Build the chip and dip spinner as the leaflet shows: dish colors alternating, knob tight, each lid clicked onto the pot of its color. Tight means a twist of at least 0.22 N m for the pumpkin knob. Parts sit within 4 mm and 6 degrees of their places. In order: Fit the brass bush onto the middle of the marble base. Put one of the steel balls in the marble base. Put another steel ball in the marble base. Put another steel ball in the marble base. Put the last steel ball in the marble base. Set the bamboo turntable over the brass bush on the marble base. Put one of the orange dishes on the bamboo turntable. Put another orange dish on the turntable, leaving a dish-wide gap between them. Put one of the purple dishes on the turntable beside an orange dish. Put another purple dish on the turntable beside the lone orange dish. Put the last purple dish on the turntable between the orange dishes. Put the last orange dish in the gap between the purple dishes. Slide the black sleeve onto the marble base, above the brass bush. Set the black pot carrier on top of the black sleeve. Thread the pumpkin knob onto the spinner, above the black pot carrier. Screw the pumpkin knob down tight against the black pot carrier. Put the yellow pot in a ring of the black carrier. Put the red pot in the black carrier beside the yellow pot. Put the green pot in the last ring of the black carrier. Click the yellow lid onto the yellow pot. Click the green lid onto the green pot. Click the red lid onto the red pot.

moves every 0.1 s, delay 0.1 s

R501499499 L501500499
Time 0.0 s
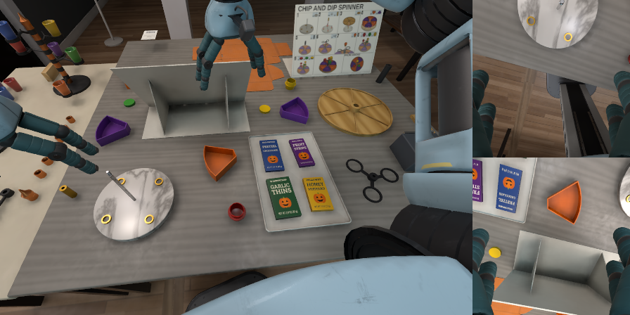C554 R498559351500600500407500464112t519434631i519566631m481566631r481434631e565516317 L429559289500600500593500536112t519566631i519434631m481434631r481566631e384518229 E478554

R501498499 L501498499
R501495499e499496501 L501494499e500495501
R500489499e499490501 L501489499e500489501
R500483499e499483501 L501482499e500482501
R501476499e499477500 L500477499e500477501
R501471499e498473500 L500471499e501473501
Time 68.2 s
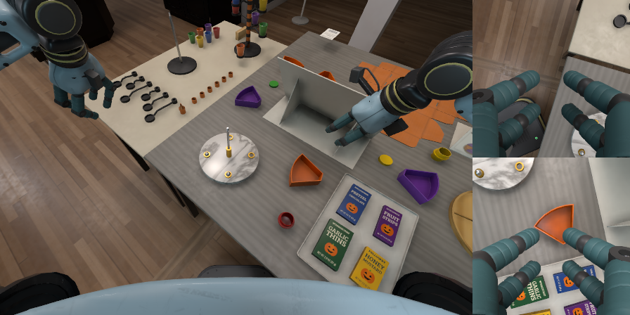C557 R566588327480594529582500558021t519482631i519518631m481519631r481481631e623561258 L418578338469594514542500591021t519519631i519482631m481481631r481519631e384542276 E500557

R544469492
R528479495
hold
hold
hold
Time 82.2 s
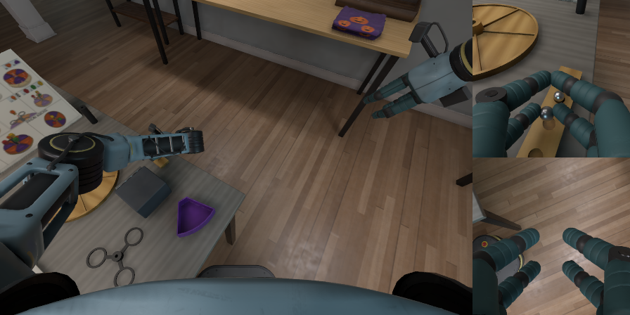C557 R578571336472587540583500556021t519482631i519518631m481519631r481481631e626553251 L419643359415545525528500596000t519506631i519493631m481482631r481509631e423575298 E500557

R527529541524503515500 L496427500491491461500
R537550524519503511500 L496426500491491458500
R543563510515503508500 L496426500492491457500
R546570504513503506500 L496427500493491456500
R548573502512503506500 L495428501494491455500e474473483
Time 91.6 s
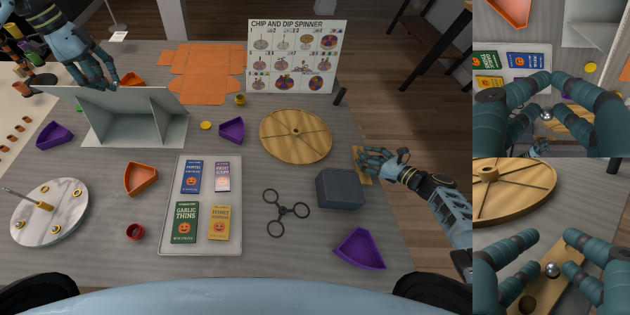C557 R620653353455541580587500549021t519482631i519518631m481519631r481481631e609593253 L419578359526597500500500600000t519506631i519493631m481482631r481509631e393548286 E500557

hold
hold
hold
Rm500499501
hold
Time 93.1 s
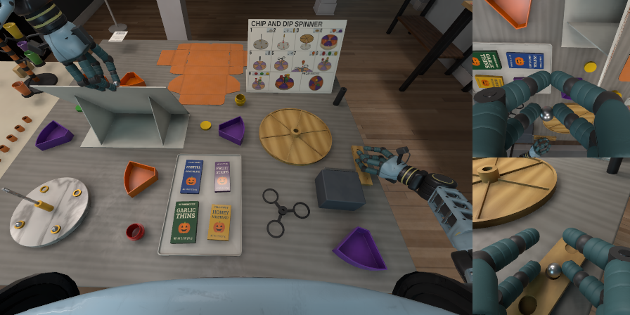C557 R620653353455541579587500549021t519482631i519518631m481519631r481481631e609593252 L419578359526597500500500600000t519506631i519492630m481482631r481509631e393548286 E500557

R500499498t500505500i500494500m500495500r500505500
hold
Rt500505500
Rt500505500i500494500m500495500r500505500
Rt500505500i500494500m500495500r500505500
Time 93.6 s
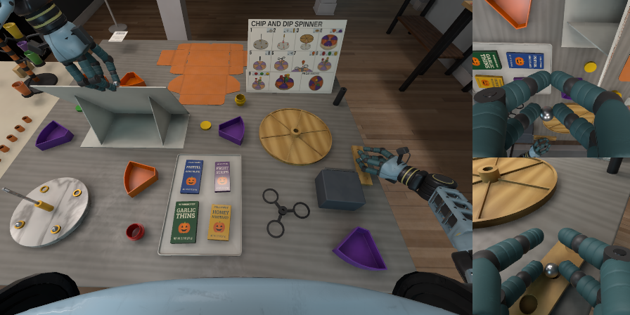C557 R620653352455541579587500549011t519486631i519514631m481515631r481484631e609593252 L419578359526597500500500600000t519506631i519493630m481482631r481509631e393548286 E500557

Rt500505500i500494500m500500499r500502500
Rt500505500i500494500m500501500r500500499 Li500504498
Rt500505500i500495500r500500499
Rt500501499i500497498m500495498r500505498 Li500504499
Rt500504498i500493496m500489497r500510497
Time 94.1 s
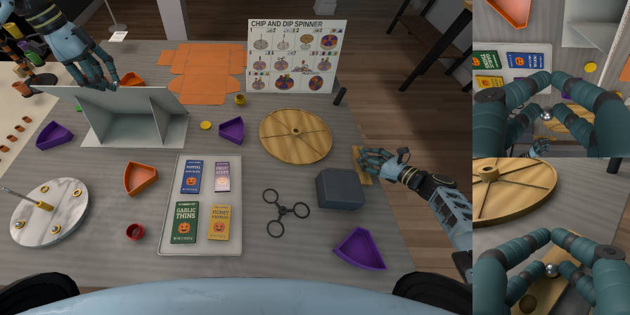C557 R620653352455541579587500549000t519493631i519507632m481515631r481485631e609593252 L419578359526597500500500600000t519506631i519493630m481482631r481509631e393548286 E500557

Rt500501498i500496497m500493498r500507498
hold
Rm500494498
hold
R500492499
R500479499
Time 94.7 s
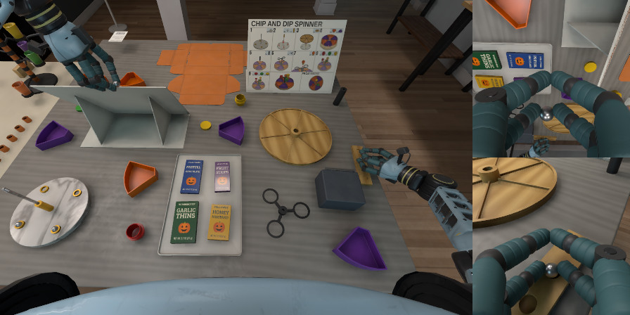C557 R620653352455541579587500549000t519492630i519506630m481514631r481487631e609593252 L419578359526597500500500600000t519506631i519493631m481482631r481509631e393548286 E500557

R499460499
R496443498
R482440496499496499500
R459450493497490498500e525463478
R437468490495485497500e520467489
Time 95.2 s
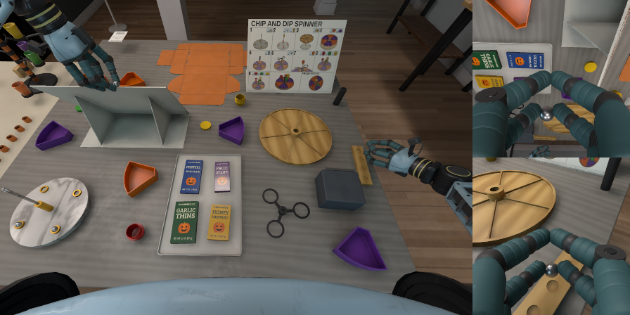C557 R619638352455542579587499549000t519492630i519506630m481514631r481487631e616586243 L419578359526597500500500600000t519506631i519493631m481482631r481509631e393548286 E500557

R424484488494482496500e514473498
R419493486493481496500
R417497486493480495500
R417498485494480494500
R417498485494479494500
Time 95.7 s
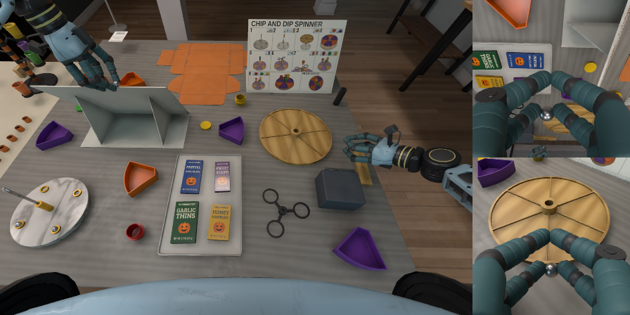C557 R591631348442551564574500567000t519492630i519506630m481514631r481487631e622575241 L419579359526597500500500600000t519506631i519493631m481482631r481509631e393548286 E500557

R418498484494478493500
R418498483494475491500
R418498480494471489500
R419498477494468486500
R423500476494466485500
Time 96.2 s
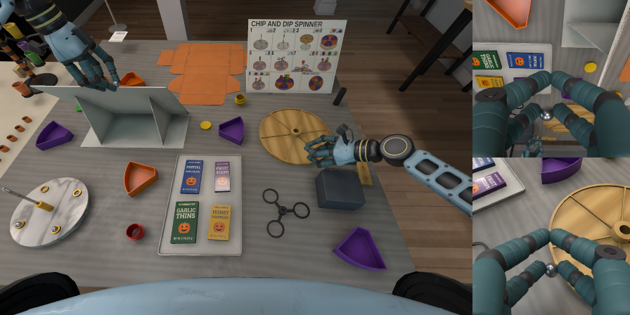C557 R558631342432562540550500586000t519492630i519506630m481514631r481487631e620577250 L419579359526597500500500600000t519506631i519493631m481482631r481509631e393548286 E500557

R428505476495466484500
R443514480497472487500
R464523487498481491500
R483524492
R495517496
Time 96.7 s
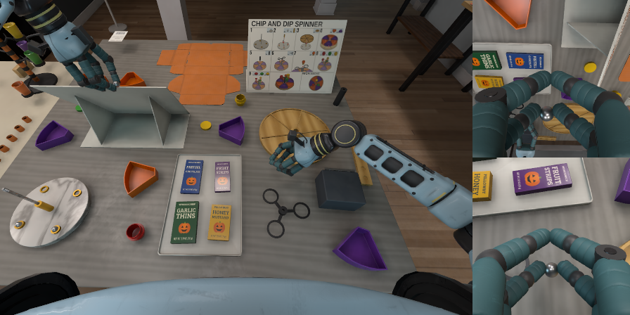C557 R532635333435576508511500599000t519492630i519506630m481514631r481487631e610586264 L419579359526597500500500600000t519506631i519493631m481482631r481509631e394548286 E500557

hold
R501503499
hold
hold
hold
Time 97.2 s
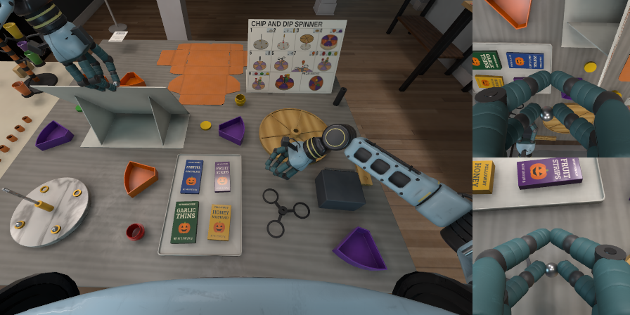C557 R531639332436577505508500600000t519492630i519506630m481514631r481487631e608588266 L419579359526597500500500600000t519506631i519493631m481482631r481509631e393548286 E500557

hold
hold
R501499499 Li500503498
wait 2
B501503502
B502511509
B504524519
B505537529
B507548538
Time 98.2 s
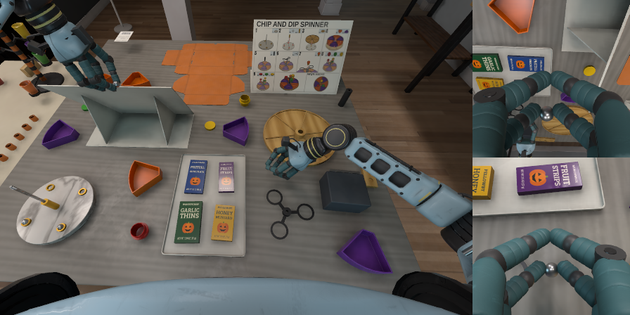C557 R530639332435576505508500600000t519492630i519506630m481514631r481487631e605588266 L419578359525597500500500600000t519506631i519493630m481482631r481509631e391548286 E500557

B508556545
B508561549
R501500499 B508563550
B508562550
B508559547
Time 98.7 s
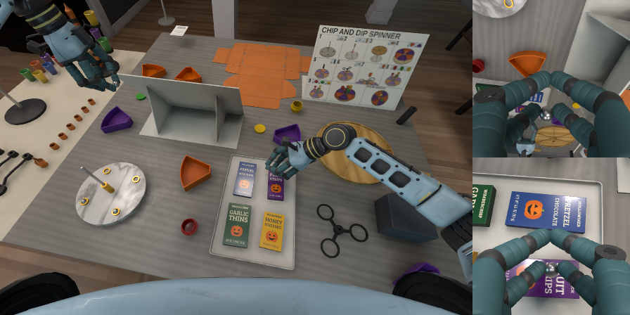C557 R531639332436577505508500600000t519492630i519506630m481514631r481487631e608587265 L419579358526597500500500600000t519506631i519493630m481482631r481509631e393548285 E500557

B507552542
B506543534
B505532526
B503519515
hold
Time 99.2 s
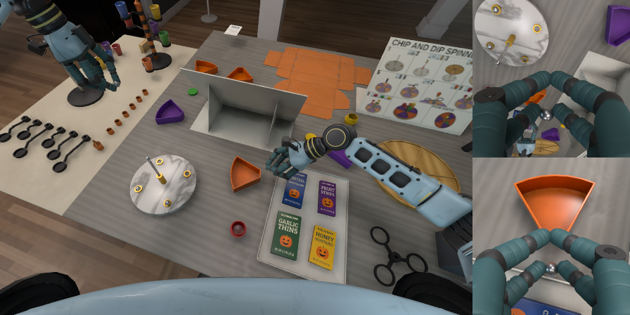C557 R532639332436577505508500600000t519492630i519506630m481514631r481487631e610587265 L420579358526596500500500600000t519506631i519493630m481482631r481509631e395548286 E500557

hold
hold
hold
hold
hold
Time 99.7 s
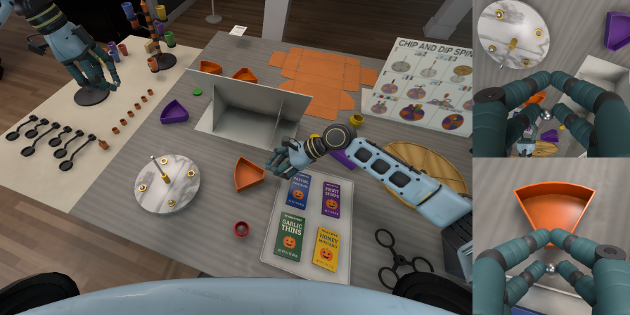C557 R531640332436577505508500600000t519492630i519506630m481514631r481487631e607588266 L419578359526597500500500600000t519506631i519493630m481482631r481509631e392548286 E500557

hold
Li500504499
hold
hold
hold
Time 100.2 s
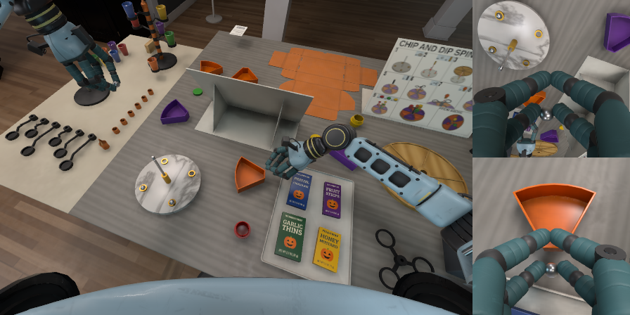C557 R531639332436577505508500600000t519492630i519506630m481514631r481487631e608588265 L419579359526597500500500600000t519506631i519493630m481482631r481509631e393548286 E500557

R484499500
R468499500
R447499501
R433499502
R424499503
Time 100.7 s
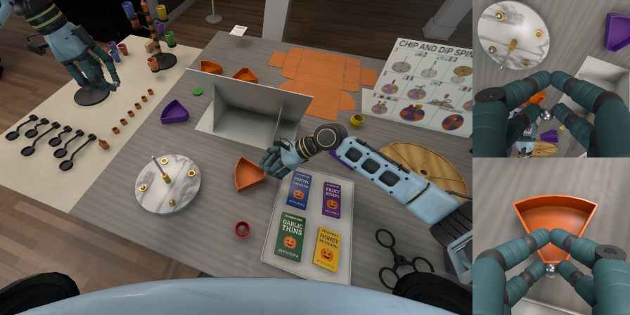C557 R523640333436577505508500600000t519492630i519506630m481514631r481487631e604590268 L419579359526597500500500600000t519506631i519493631m481482631r481509631e393548286 E500557

R419499502
R418499502
R417498502501500500500
R417498502
R417498502e433499524
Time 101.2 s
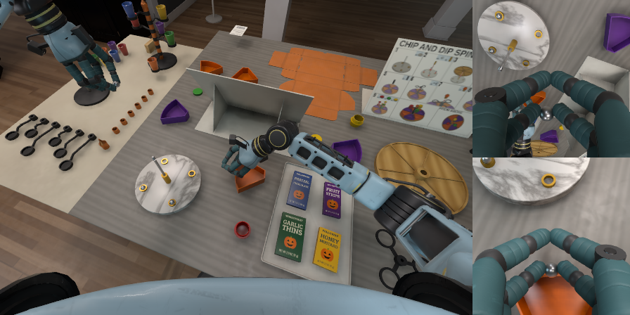C557 R492640334436577504508501600000t519492630i519506630m481514631r481487631e584596279 L419579359526597500500500600000t519506631i519493631m481482631r481509631e393548286 E500557

R419499502e432494520
R426501502
R446511501
R468519499
R487518499
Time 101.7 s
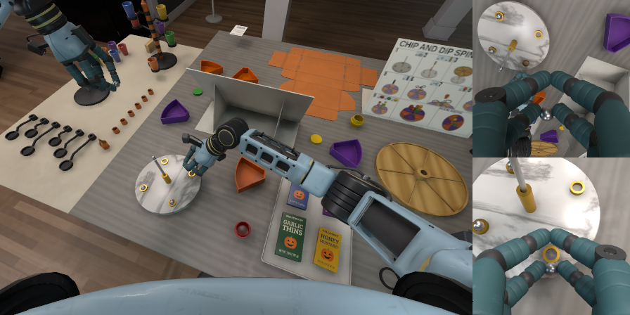C557 R462641336436577504507501600000t519492630i519506630m481514631r481487631e558595287 L419579359526597500500500600000t519506631i519493631m481482631r481509631e394548286 E500557

hold
hold
R501501499
hold
hold
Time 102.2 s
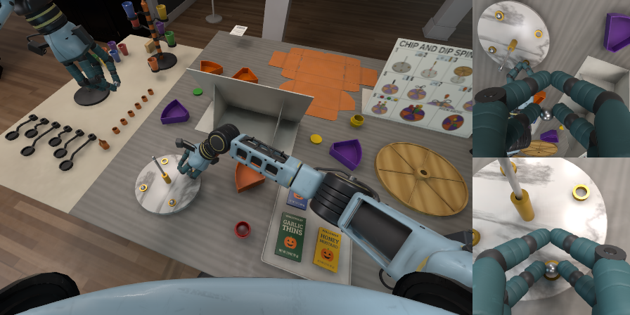C557 R458645336436577505508500600000t519492630i519506630m481514631r481487631e554595286 L419579359526597500500500600000t519506631i519493631m481482631r481509631e394548286 E500557

Li500503498
hold
R501502499
R501507499 Li500503499
R501511499
R501513499
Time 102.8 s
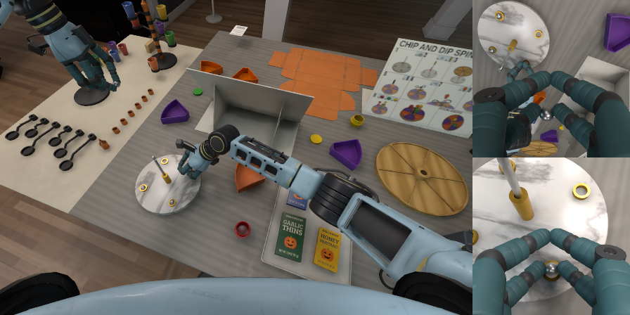C557 R458647336436577505508500600000t519492630i519506630m481514631r481487631e553595286 L419579359526597500500500600000t519506631i519493630m481482631r481509631e394548286 E500557

R501511499
hold
R501503499
hold
hold
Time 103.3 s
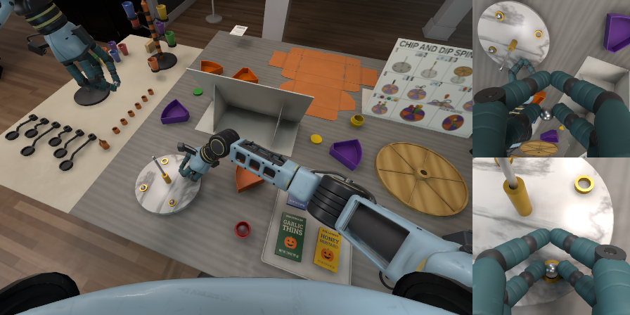C557 R458650336436577505508500600000t519492630i519506630m481514631r481487631e552596285 L419579359526597500500500600000t519506631i519493630m481482631r481509631e394548286 E500557

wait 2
Rt500499500i500501500m500497499r500503499
Rt500493501i500508501m500501500r500498500
Rt500490501i500512501m500504500r500495500
Rt500491501i500511501m500505500r500495500
Rr500496500 Li500504498
Rr500498500
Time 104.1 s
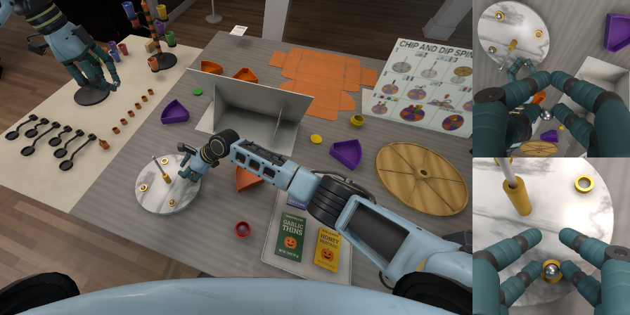C557 R458651336436577505508500600017t519483631i519516631m481517631r481483631e552596285 L419579359526597500500500600000t519506631i519493630m481482631r481509631e394548286 E500557

Rm500501500 Li500504499
R501496499 L502502498500500501500
R501484499 L504515496500501505500
R504470499500498500500 L507533494500501510500
R517457498500492497500 L511554491500502515500
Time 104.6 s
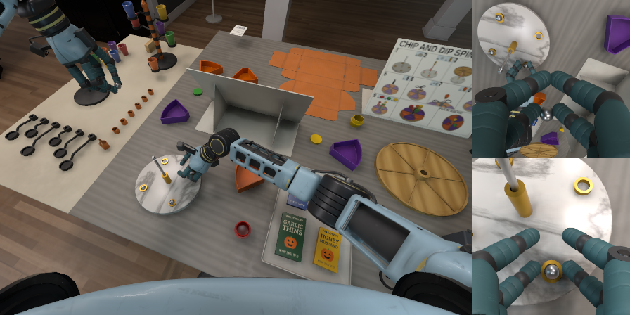C557 R458648336436577505508500600020t519482631i519518632m481519631r481481631e552596285 L420581358523597500501500600000t519506631i519493631m481482631r481509631e394548286 E500557

R533451496500484493500 L514569489501502519500
R552451495501474488500e531474522 L516579487501503522500
R566455493502467485500 L517583486501503523500
R574458493503462484500 L517584486501503524500
R577460492504460483500 L517585486501503524500e518525511
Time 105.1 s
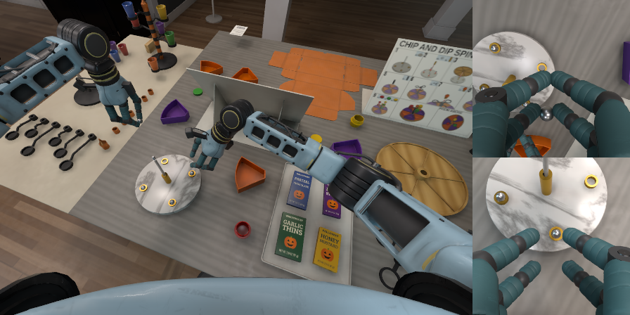C557 R474631334447584491481498598020t519482631i519518632m481519631r481481631e563590291 L424610354496600500504500600000t519506631i519493631m481482631r481509631e393557285 E500557

R578460491506460484500 L516583486502503523500
R579461491507460484500 L515579487502503521500
R579461490509460485500 L511567490502502516500
R580461490510459485500 L507553493
R579461490512459487500e546462498 L503533496501501505500
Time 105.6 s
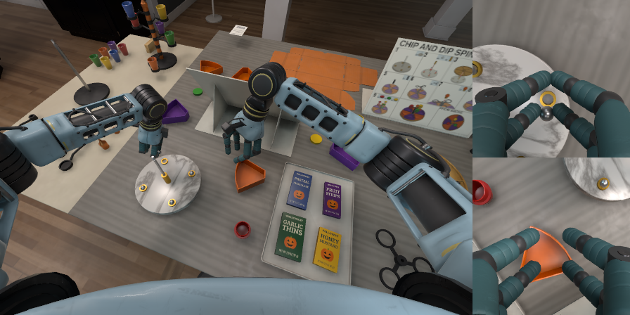C557 R505616331474594480433497575020t519482631i519518632m481519631r481481631e577578296 L429641350468595502507501600000t519506631i519493631m481482631r481509631e401567289 E500557

R579461490513459488500e552454493
R579461489514460490500e558452484
R580462488514460492500e558459474
R580462488515460494500
R581462488516460495500
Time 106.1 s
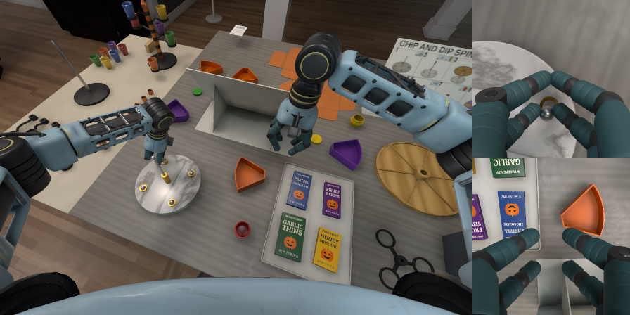C557 R536601327496600493404498529020t519482631i519518632m481519631r481481631e599563291 L429647349466594502508500600000t519506631i519493631m481482631r481509631e404571290 E500557

R580462488516460497500
R580462488516461499500
R576464489516463501500
R571466490515465502500
R562471491513470503500
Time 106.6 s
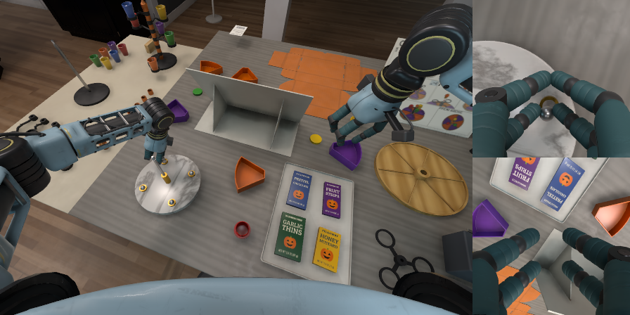C557 R567586324495599514403498476020t519482631i519518632m481519631r481481631e620553267 L429647350466594502508500600000t519506631i519493631m481482631r481509631e404571290 E500557

R550476492510475503500
R533484495507484502500 Li500503498
hold
R506496499
R501498499500499499500
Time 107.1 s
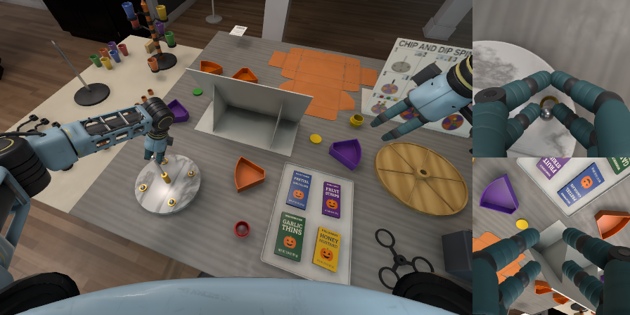C557 R583579322486596523413500450020t519482631i519518632m481519631r481481631e627547246 L429647350465594502508500600000t519506631i519493630m481482631r481509631e404571291 E500557

hold
hold
hold
L499504500
R499500499 L499508501
L499512501
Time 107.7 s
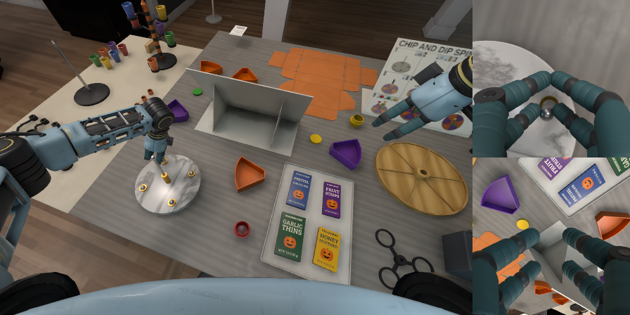C557 R583578322487597523413500450020t519482631i519518632m481519631r481481631e627547246 L429647350465594502508500600000t519506631i519493630m481482631r481509631e404571290 E500557

L500512500
L500509500
hold
hold
hold
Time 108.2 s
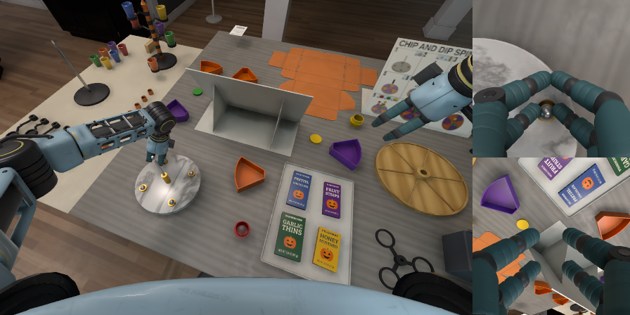C557 R583579322487597523413500450020t519482631i519518632m481519631r481481631e627547246 L429652350465594502508500600000t519506631i519493630m481482631r481509631e406573291 E500557

Rt500495500i500505500m500505500r500495500
Rt500483500i500517500m500517500r500483500 Lt500502500i500499500m500504499r500498499
Rt500482500i500518500m500517500r500483500 Lt500509500i500493500m500501499r500505499
Lt500513501i500489501m500500499r500509500
Ri500507499 Li500489501m500499500r500509500
Lt500506500i500493501
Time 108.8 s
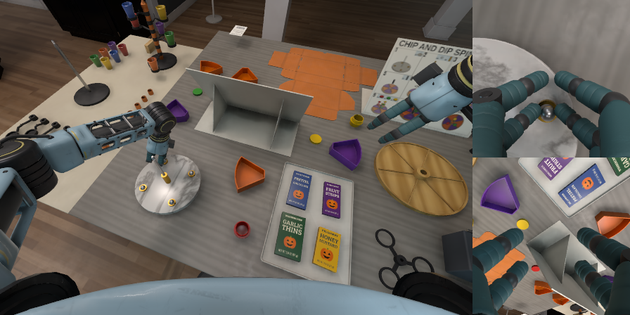C557 R583579322487597523413500450052t519465632i519534632m481534631r481466631e627547246 L429652350465594502508500600009t519513631i519488630m481482631r481513631e406573291 E500557

Lr500503500
hold
R501501499500501500500 L499497499
R511508501502505501500 L499486499
R524517503504510502500 L499471498
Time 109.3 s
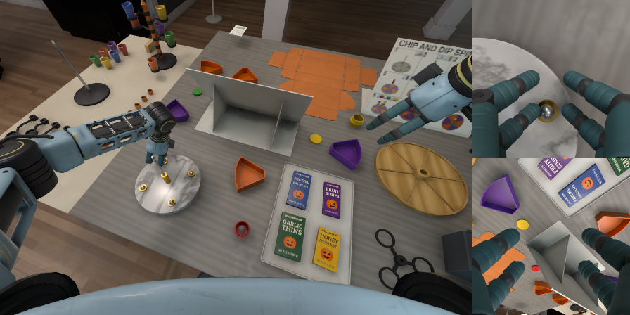C557 R583579322487597523413500450057t519463631i519536631m481536631r481464631e627547246 L429652350465594502508500600021t519519631i519481631m481481631r481519631e406573291 E500557

R539527505506516503500 L497452495
R551535506508521503500 L495437491
R558540507510524503500 L490428485
R562543508511526503500 L487423480
R564544508512526502500 L485421477e473467484
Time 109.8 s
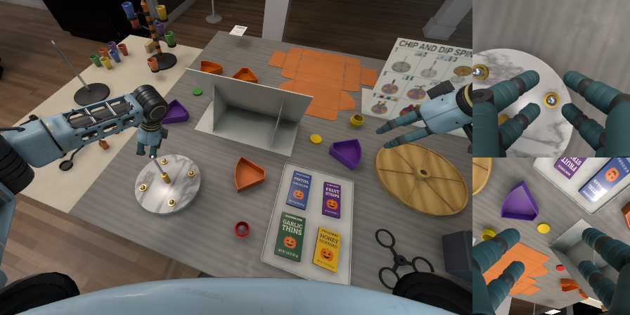C557 R598589325489594532405499469057t519463631i519536631m481536631r481464631e628543235 L427634348466594503508500600021t519519631i519481631m481481631r481519631e399566288 E500557

R565545508512527501500 L484421475
R565545508512527500500 L484421475
R565545508512527499500 L484421475
R564545509512527498500 L484423476e484467484
R563546509512527497500e502511512 L485427477e487462484
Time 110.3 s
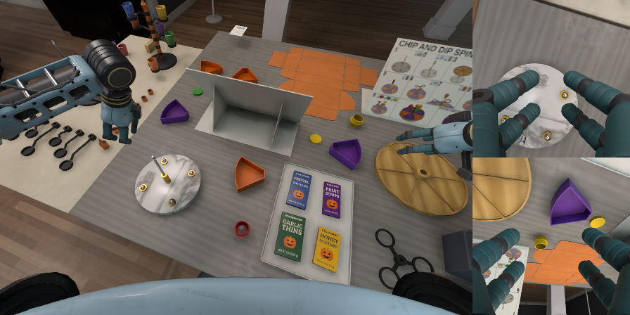C557 R624607330501588548400499505057t519463631i519536631m481536631r481464631e627541229 L422603339466594504508499600021t519519631i519481631m481481631r481519631e388554281 E500557

R563546509511527496500 L487438480e491464487
R563546509511527496500 L490451484e494471489
R563545510511527495500 L493469489e497481493
R562545510511527494500 L496484494
R559544510510526494500
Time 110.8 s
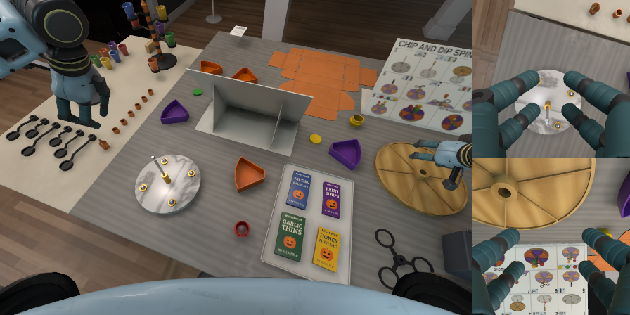C557 R649625334524579556408499540057t519463631i519536631m481536631r481464631e628546236 L417580332466594503508499600021t519519631i519481631m481481631r481519631e384541276 E500557

R553543510509523494500
R537540507506517495500
R521535503
R508524500
R502513499
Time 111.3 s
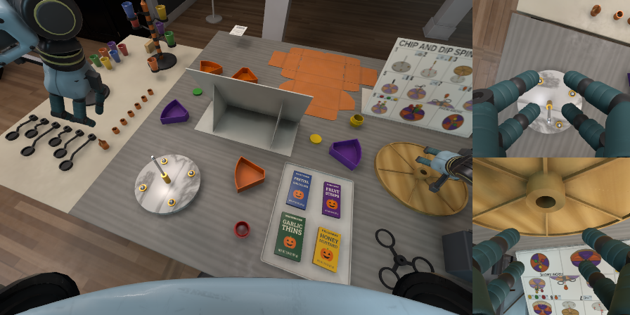C557 R669642337544572554423499563057t519463631i519536631m481536631r481464631e626557248 L417578332466594502508500600021t519519631i519481631m481481631r481519631e384540275 E500557

hold
hold
hold
hold
hold
hold
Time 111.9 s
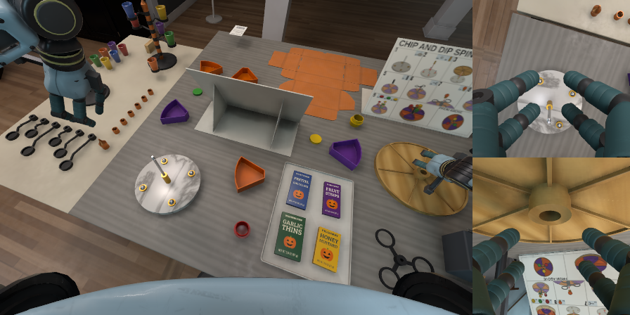C557 R670646337545571554424500565057t519463631i519536631m481536631r481464631e625559250 L417578332465594502508500600021t519519631i519481631m481481631r481519631e384540275 E500557

R498499499
hold
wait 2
R500506499
R501513499
R501520499
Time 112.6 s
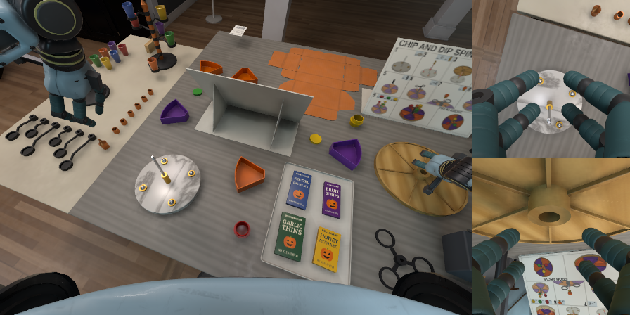C557 R670647337545571554424500564057t519463631i519536631m481536631r481464631e625560250 L417578332465594502508500600021t519519631i519481631m481481631r481519631e384540275 E500557

R501520499
R499515499
hold
hold
hold
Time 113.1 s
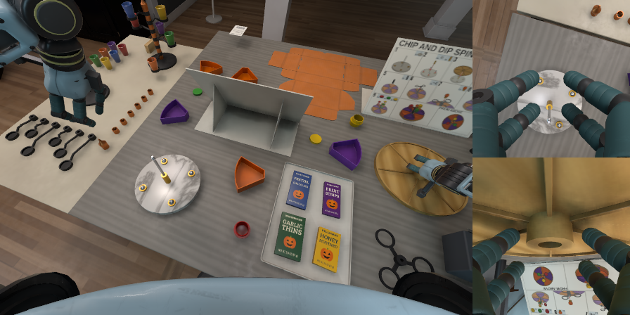C557 R670653337545571554424500564057t519463631i519536631m481536631r481464631e624564253 L417578332465594502508500600021t519519631i519481631m481481631r481519631e384540275 E500557

hold
Rt500505500i500495500m500495500r500505500
hold
Ri500495500m500495500r500505500
Rt500505500i500495500m500495500r500505500
Rt500506500i500495500m500495500r500505500
Ri500495500m500495500r500505500
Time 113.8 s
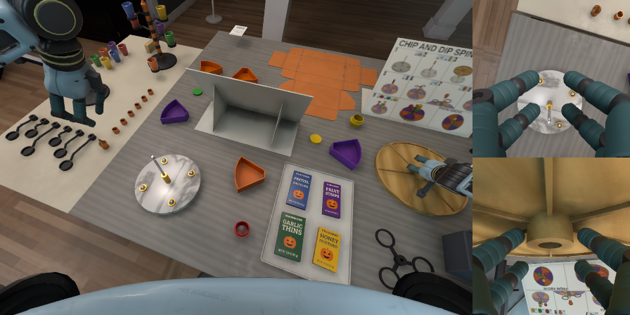C557 R670653337545571554424500565047t519468631i519531631m481531631r481469631e624564253 L417578332465594502508500600021t519519631i519481631m481481631r481519631e384540275 E500557

Rt500506500i500495500m500494500r500505500
Rt500503500i500495500m500494500r500505500
Rt500501500i500495500m500494500r500505500
Ri500501500m500494500r500505500
Ri500501500m500494500r500505500
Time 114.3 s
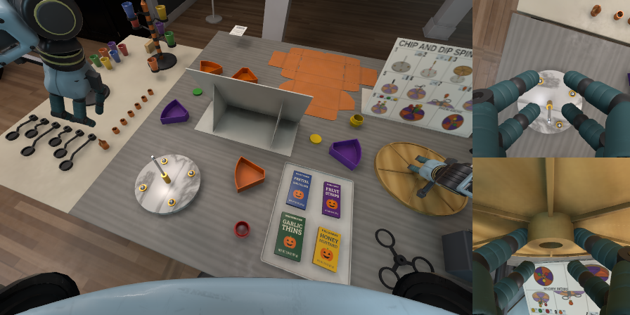C557 R670653337545571554424500565037t519473632i519526631m481524631r481476631e624564253 L417578332465594502508500600021t519519631i519481631m481481631r481519631e384540275 E500557

Rm500494500r500505500
Rm500494500r500505500
Rm500494500r500505500
Rm500494500r500505500
Rm500494500r500505500
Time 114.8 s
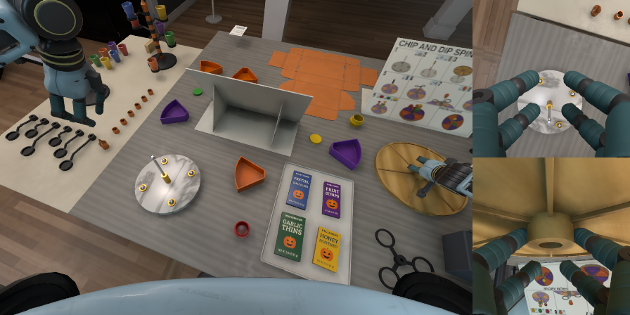C557 R670653337545571554424500565038t519473632i519527631m481515631r481483631e624564253 L417578332465594502508500600021t519519631i519481631m481481631r481519631e384540275 E500557

Rm500494500r500505500
Rm500494500r500505500
Rm500494500r500505500
Rr500505500
Rr500505500
